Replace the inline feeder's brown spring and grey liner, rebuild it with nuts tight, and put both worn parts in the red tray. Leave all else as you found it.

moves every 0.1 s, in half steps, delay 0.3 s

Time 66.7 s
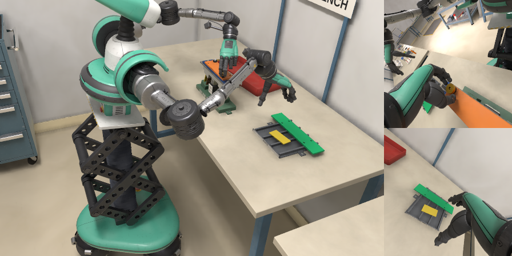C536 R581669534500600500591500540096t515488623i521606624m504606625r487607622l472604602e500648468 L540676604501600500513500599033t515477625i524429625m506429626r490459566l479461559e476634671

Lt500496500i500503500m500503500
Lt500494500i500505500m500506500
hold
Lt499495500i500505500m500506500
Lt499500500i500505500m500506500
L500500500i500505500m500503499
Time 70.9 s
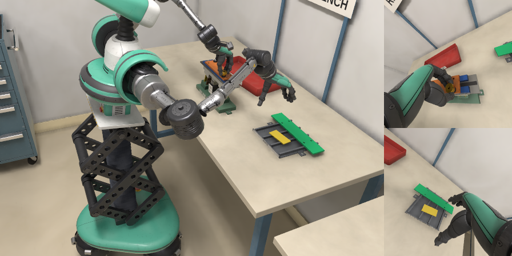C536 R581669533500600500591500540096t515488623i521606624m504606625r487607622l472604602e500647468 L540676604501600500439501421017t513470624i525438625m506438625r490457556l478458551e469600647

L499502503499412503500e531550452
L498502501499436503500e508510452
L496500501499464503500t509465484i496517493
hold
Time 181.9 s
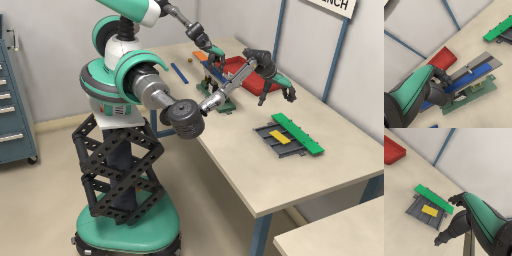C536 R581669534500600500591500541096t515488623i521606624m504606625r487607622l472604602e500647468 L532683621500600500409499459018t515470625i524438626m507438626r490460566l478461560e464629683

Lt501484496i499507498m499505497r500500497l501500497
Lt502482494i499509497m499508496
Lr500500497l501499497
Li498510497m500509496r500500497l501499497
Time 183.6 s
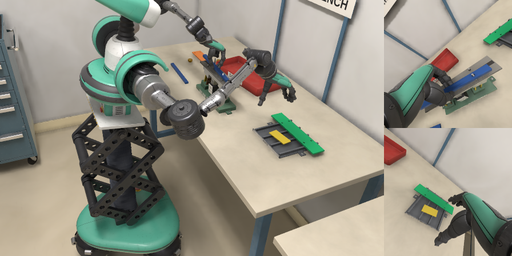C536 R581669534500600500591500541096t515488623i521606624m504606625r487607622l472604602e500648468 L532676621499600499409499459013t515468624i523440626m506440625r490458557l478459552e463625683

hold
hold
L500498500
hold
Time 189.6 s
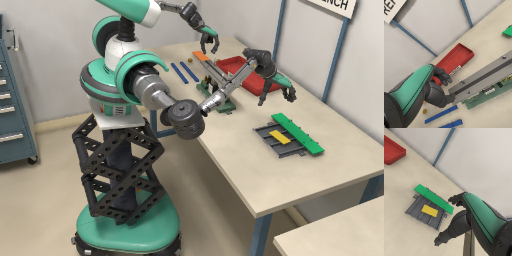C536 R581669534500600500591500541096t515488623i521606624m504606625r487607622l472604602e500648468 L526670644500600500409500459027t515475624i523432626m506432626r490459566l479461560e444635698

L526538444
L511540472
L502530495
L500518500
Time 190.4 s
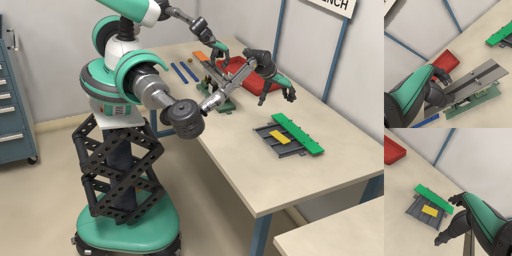C536 R581669534500600500591500541096t515488623i521606624m504606625r487607622l472604602e500648468 L536679623500600500409500459027t515474624i523432626m506432626r490459566l479461560e466633684

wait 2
L500502500t500505500i500495500m500495500
L500506500t500511500i500489500m500489500
L501508502t500515500i500485500m500484500
L501508502t501514500i500486500m500486500
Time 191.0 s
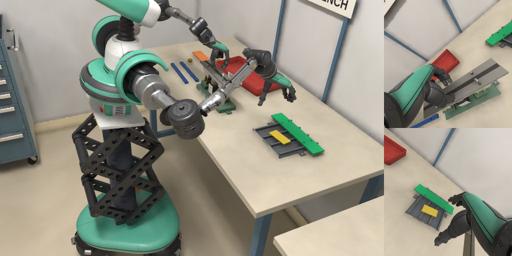C536 R581669534500600500591500541096t515488623i521606624m504606625r487607622l472604602e500648468 L536679623500600500409500459027t515474624i523432626m506432626r490459566l479461560e466634684

L500508500
L500508500
L500510500501502502500t500502500
L498512501
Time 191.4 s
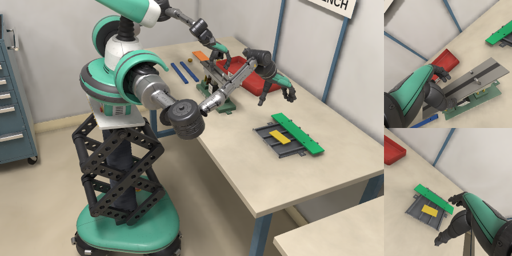C536 R581669534500600500591500541096t515488623i521606624m504606625r487607622l472604602e500648468 L536680623500600500409500459057t515489625i523417626m506417626r490459566l479461560e466634684

L498518501
L500522500
L500520500
L500512500
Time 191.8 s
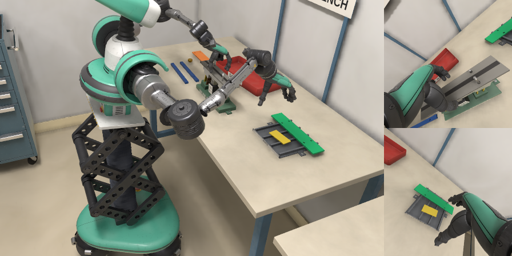C536 R581669534500600500591500541096t515488623i521606624m504606625r487607622l472604602e500648468 L536683623500600500408500460065t515493624i523413626m506413626r490459566l479461560e466635684

hold
hold
hold
Lt500495500i500503500m500505500
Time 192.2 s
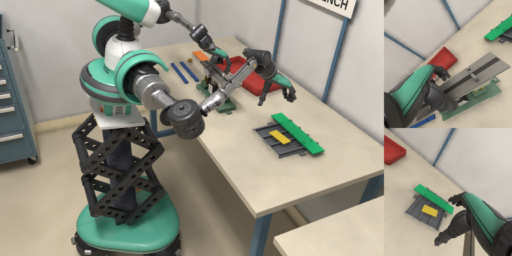C536 R581669534500600500591500541096t515488623i521606624m504606625r487607622l472604602e500648468 L536686623500600500408500460065t515494624i523413626m506413626r490459566l479461560e466637684

L500500500
Li500504500m500505500
Lt500496500i500504500m500505500
Lt500501500i500504500m500505500
Li500504500m500506500
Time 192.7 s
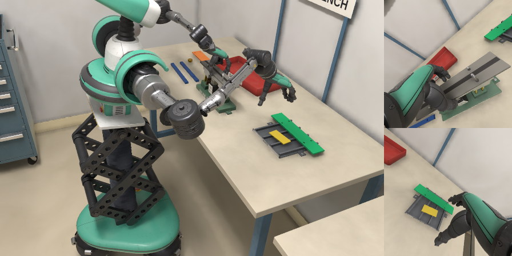C536 R581669534500600500591500541096t515488623i521606624m504606625r487607622l472604602e500648468 L536687623500600500408500460058t515490624i523416626m506418626r490459566l479461560e466637684

Li500505500m500500499
Li500505500
Li500502500
Lt500493499i500504499m500505499r500500499l500500499
Lt501485499i500507499m500509499r500500497l501500497
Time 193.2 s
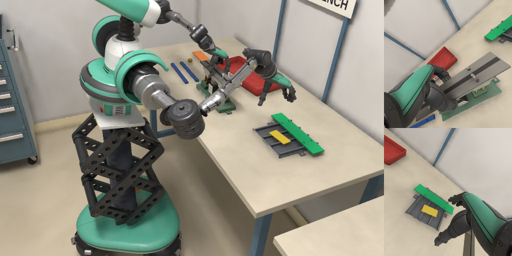C536 R581669534500600500591500541096t515488623i521606624m504606625r487607622l472604602e500648468 L536687623500600500408500460055t515491624i523421626m506422626r490459566l479461560e466637684

Lt501480498i499510498m500511498
Lr500500497l501499497
Lt501480498i499511498m500511498r500500497l501499497
hold
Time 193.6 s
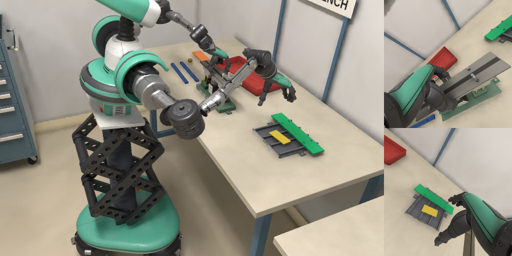C536 R581669534500600500591500541096t515488623i521606624m504606625r487607622l472604602e500648468 L536687623500600500409500460052t515489624i524422626m506422625r490459564l479461558e466637684

Lr500500497l500500498
hold
L499494498r500499497l500500498
L499484498
L500474500
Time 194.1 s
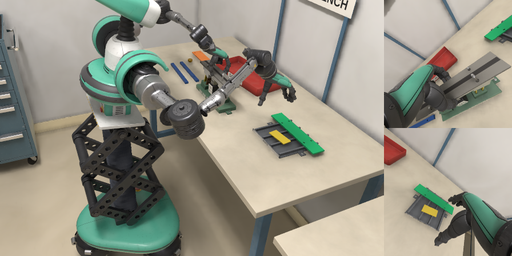C536 R581669534500600500591500541096t515488623i521606624m504606625r487607622l472604602e500648468 L536687623500600500408500460051t515489624i524423625m507423625r490460560l479460554e466637684

L498468501r500499498l500499499
L498466501e496482500
L500468500e497478497
L499468498
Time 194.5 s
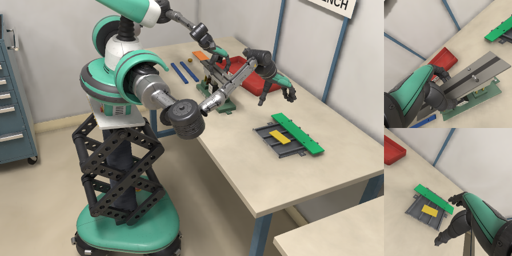C536 R581669534500600500591500541096t515488623i521606624m504606625r487607622l472604602e500648468 L536684623499600500408500460051t515489625i524423625m507423625r490459558l479460552e466637684

L499468498r499499499l500499499
L500468500
L499474498
L499484498
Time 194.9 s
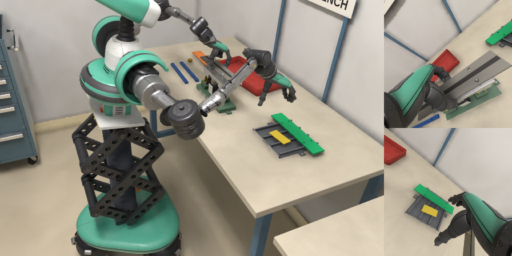C536 R581669534500600500591500541096t515488623i521606624m504606625r487607622l472604602e500648468 L536678623500600500409500460051t515489625i524423625m507423625r490458556l478459552e466633684

L500492500
hold
hold
hold
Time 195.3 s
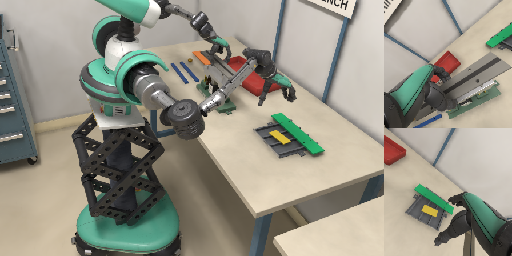C536 R581669534500600500591500541096t515488623i521606624m504606625r487607622l472604602e500648468 L536673623500600500408500460051t515489625i524423625m507423625r490457556l478458551e465631683

L501484502
L505472509500498500500
L525472533500496500500
L543484559498494501500
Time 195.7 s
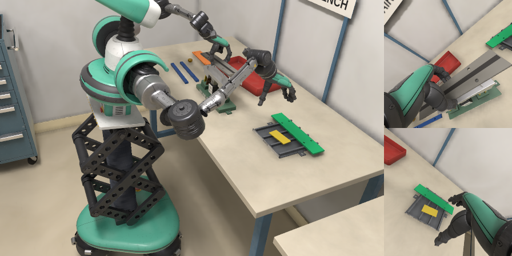C536 R581669534500600500591500541096t515488623i521606624m504606625r487607622l472604602e500648468 L536673623500600500409500460051t515489625i524423625m507423625r490457556l478458551e465631683

L556498577498494501500t502480497i499510499m499511497
L563510583499494498500e491512512
L564520587501494497500e495512508
L563524585501492497500e500514504
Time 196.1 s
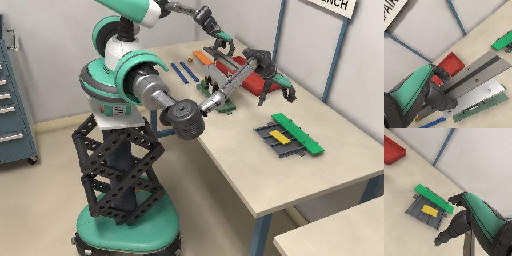C536 R581669534500600500591500541096t515488623i521606624m504606625r487607622l472604602e500648468 L541668629499600500410499457051t515489625i524423625m507423625r490457556l478458551e464631684

L563530583500492500500
L562538582500494500500
L561542580501494497500
L559548579501494497500
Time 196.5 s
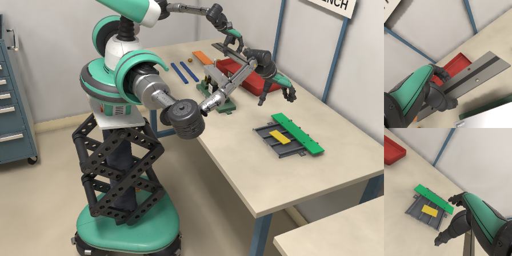C536 R581669534500600500591500541096t515488623i521606624m504606625r487607622l472604602e500647468 L554672647500600500412500453051t516489624i524423626m506424625r490457556l478458551e463634686

L555554575499494498500
L553560570499494498500e523524481
L549572563501494497500
L542578551501496497500
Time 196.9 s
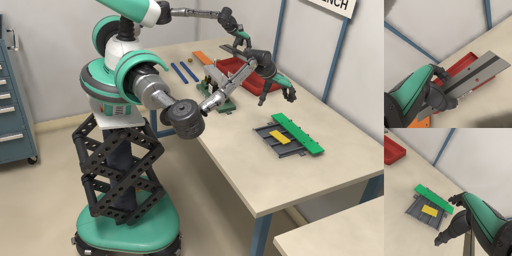C536 R581669534500600500591500541096t515488623i521606624m504606625r487607622l472604602e500648468 L567681664499600500414499449051t516489624i524423626m506424625r490457556l478458551e466639684

L527578533
L515566518499498498500
L507546506
L502526499
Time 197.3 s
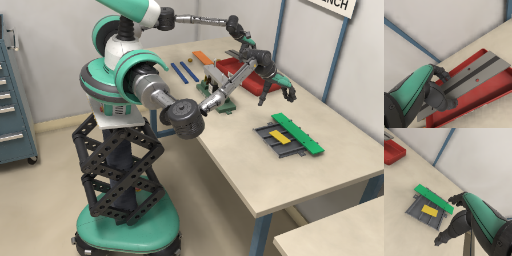C536 R581669534500600500591500541096t515488623i521606624m504606625r487607622l472604602e500647468 L576695677499600499416499446051t516489624i524423626m506424625r490457556l478458551e471646680

L499510496502500499500
L499502498
hold
hold
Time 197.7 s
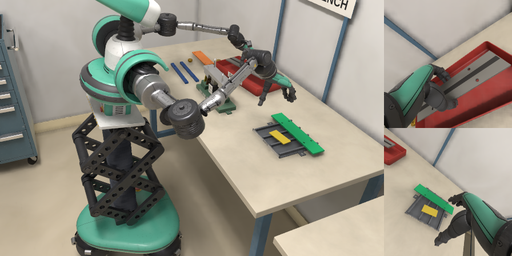C536 R581669534500600500591500541096t515488623i521606624m504606625r487607622l472604602e500647468 L578706680500600499416499445051t516489624i524423626m506424625r490457556l478458551e473651678

hold
L497510499t500479498
L497524497
L497536499
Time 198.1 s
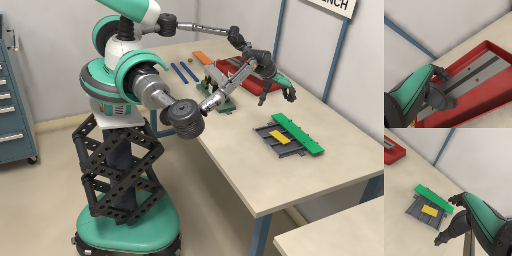C536 R581669534500600500591500541096t515488623i521606624m504606625r487607622l472604602e500647468 L578707680500600500416500445051t516489624i524423626m506424625r490457556l478458551e473651678

L498538501
L498536501
L499532498
L499522498e501504497
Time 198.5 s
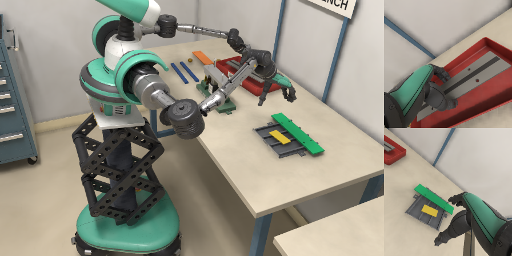C536 R581669534500600500591500541096t515488623i521606624m504606625r487607622l472604602e500647468 L578711679500600500416500446051t515489625i524423626m506424625r490457556l478458551e473653678

L500512500
hold
L498500501
hold
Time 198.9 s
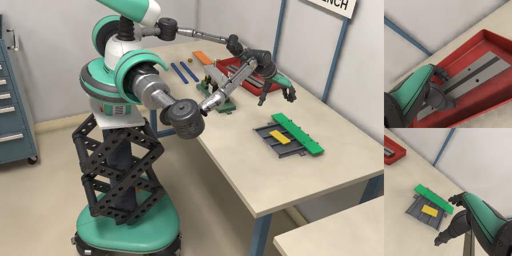C536 R581669534500600500591500541096t515488623i521606624m504606625r487607622l472604602e500647468 L578718679500600500416500446051t515489625i524423626m506424625r490457556l478458551e473656677

hold
Lt500484498i500507499m500508498
Lt500495500i500502500m500503500
L500496500t500501500i500499500m500499500
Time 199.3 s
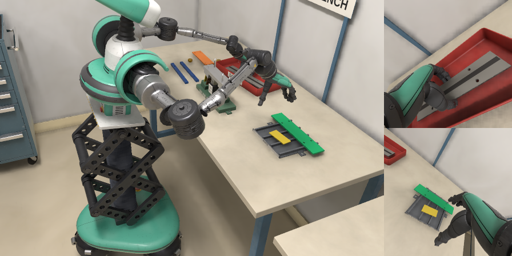C536 R581669534500600500591500541096t515488623i521606624m504606625r487607622l472604602e500647468 L578719680500600500416500446051t515489625i524423626m506424625r490457556l478458551e473656677

L500492500t500501500i500499500m500499500
L500480500t500501500i500498500m500498500
L498468501t500502500i500498500m500498500
L498462501t500505500i500491500m500491500r500501502l500501501
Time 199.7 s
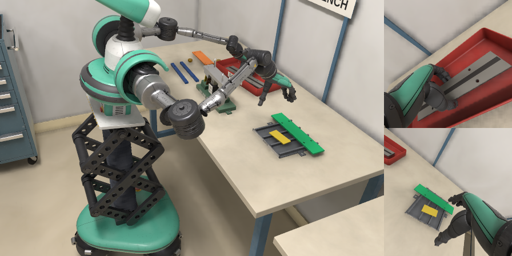C536 R581669534500600500591500541096t515488623i521606624m504606625r487607622l472604602e500648468 L578719680500600500416500445054t515491625i524422626m506422626r490457556l478458551e473656677

L499460498t500503500r500502506l501502506
L499456498t500501500r500501505l501501504
L499452498t500499500r500501503l500501503
L490440491500502500500r501502503l501502503
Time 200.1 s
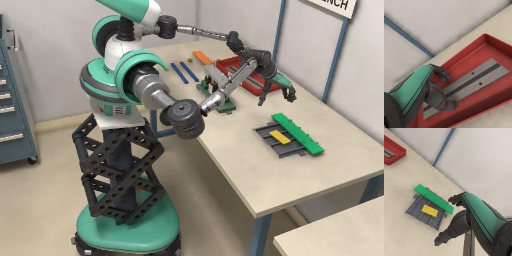C536 R581669534500600500591500541096t515488623i521606624m504606625r487607622l472604602e500647468 L578712680500600500416500445063t515494625i524417626m506417626r490458557l478459551e473654678

L481426477r501502504e487460516
L467420457500504500500r500501503
L454424438500506500500l500500501
L443434425501506502500r500499501l500499501
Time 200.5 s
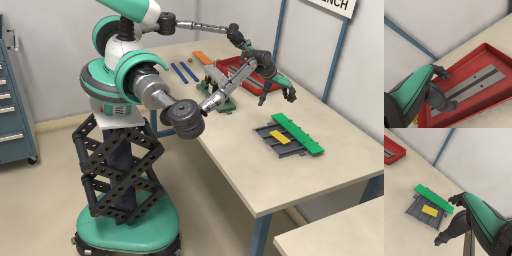C536 R581669534500600500591500541096t515488623i521606624m504606625r487607622l472604602e500648468 L577701678501600500416500446066t515494625i524413626m506413626r490460562l479462557e472650680

L439444420501506502500r500499501
L437454417501506502500r500499501l500499501e480472514
L436460413498508501500e483472511
L433466412499508503500r500500501e491476503
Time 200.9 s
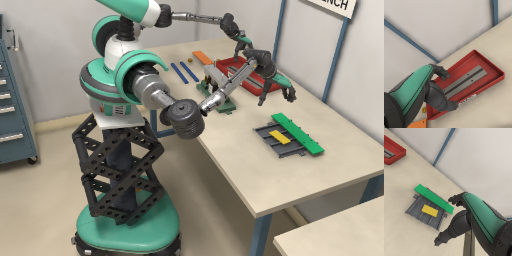C536 R581669534500600500591500541096t515488623i521606624m504606625r487607622l472604602e500647468 L567686665501600500414501449066t515494625i524413626m506413626r490460565l479462559e467642684

L433470410499508503500e494478500
L432476408499506503500
L432484408501506502500
L435494411500508500500
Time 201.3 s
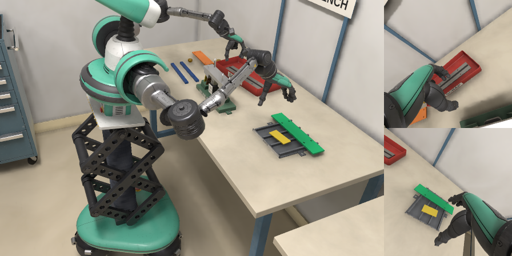C536 R581669534500600500591500541096t515488623i521606624m504606625r487607622l472604602e500648468 L554678648501600500411501453066t515494625i524413626m506413626r490460566l479461559e463637687

L440504418498508501500
L455520442
L476528468e508502493
L491526488
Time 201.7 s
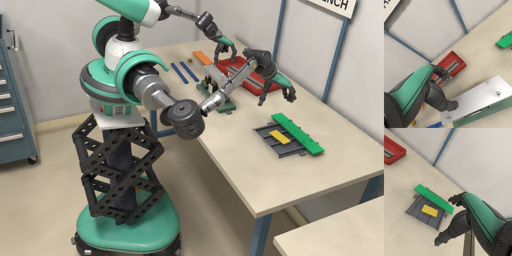C536 R581669534500600500591500541096t515488623i521606624m504606625r487607622l472604602e500648468 L541676629501600500409501458066t515494625i524413626m506413626r490460566l479461559e464634685

L499516496
hold
hold
hold
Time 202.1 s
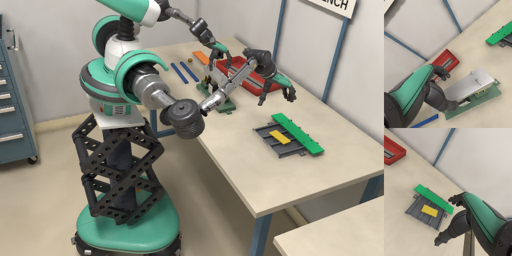C536 R581669534500600500591500541096t515488623i521606624m504606625r487607622l472604602e500647468 L536680623500600500409500459066t515494625i524413626m506413626r490460566l479461559e465634684

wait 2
L497516499502502499500m500501500
L497532499t500494500i499503500m500504499r500500499l500500499
L497540499t500499500i499500500m500501500r499500500l501500500
L500538500t500492500i500504500m500504500r500500498l500500499
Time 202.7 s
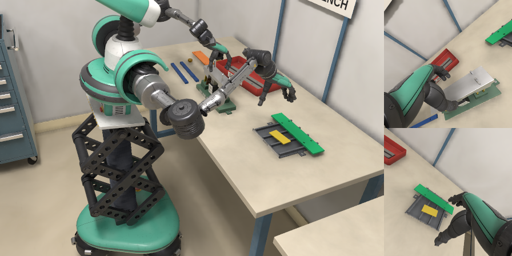C536 R581669534500600500591500541096t515488623i521606624m504606625r487607622l472604602e500647468 L536681623500600500409500459066t515494625i524413626m506413626r490460566l479461559e466635684

L500528500t500502500i500499500m500498501r500500501l500500501
L500516500m500498500
L500506500500500500500i500498500r500500501
hold
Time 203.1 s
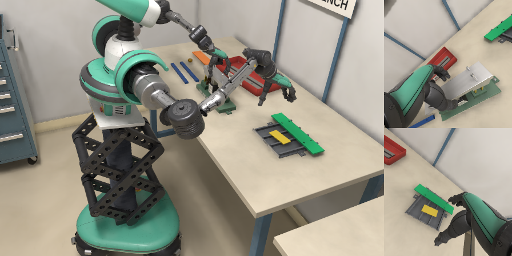C536 R581669534500600500591500541096t515488623i521606624m504606625r487607622l472604602e500647468 L536688623500600500408501460060t515490625i523415626m506416625r490460566l479461559e466638684

hold
hold
Lt500496500i500504500m500505500
hold
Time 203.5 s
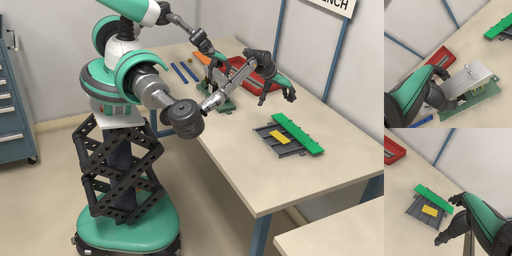C536 R581669534500600500591500541096t515488623i521606624m504606625r487607622l472604602e500647468 L536691623500600500408500460064t515492625i523414626m506414625r490460566l478461560e466639684

Lm500505500
Lt500497500i500504500m500505500
Lt500497500i500504500m500505500
Lt500497500i500505500m500505500
Lt500497500i500505500m500505500
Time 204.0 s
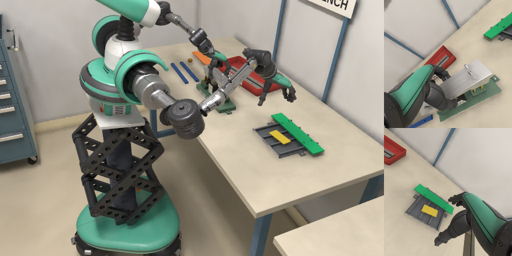C536 R581669534500600500591500541096t515488623i521606624m504606625r487607622l472604602e500647468 L536690623500600500408500460056t515489625i523418626m506419625r490460566l478461560e466639684

Lt500501500i500506500m500500499
Lt500493499i500504499m500504499
Lt502475495i499511498m500512497r500500497l501500498
Lt503459488i498519495m499520494
Lt504455484i498522494m499522492r500500497l501500497
Lt504455484i498525494m499524492r500500497l501500497
